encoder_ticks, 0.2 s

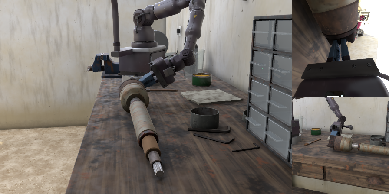R joints 14 73 -40 92 -20 52 34, 175 -372 960, -77 -42 -49, -38 -32 87, 9. Camera 626 -1290 1169, -42 87 -25, 90 43 -2
2203,2880,1588,3096,1820,2636,2437,9

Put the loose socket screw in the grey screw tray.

2200,2888,1597,3077,1829,2657,2442,0
